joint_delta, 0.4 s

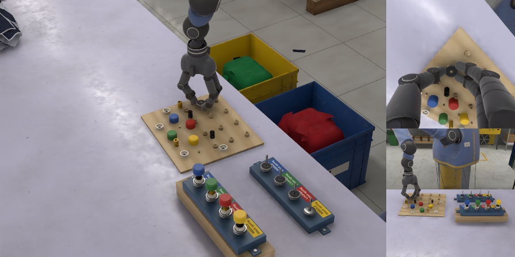R joints 25 123 -53 114 -57 19 11, 342 -810 931, 0 1 -100, 5 100 1, 19, tips 0 -22 176, 15 19 178, -15 20 178. Torso joints 625. Base. Camera 1848 -162 2124, -71 -32 -62, -38 92 -4

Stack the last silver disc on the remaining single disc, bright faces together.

R500533540499470544501485t500507498i500493498m500494498 B500500500
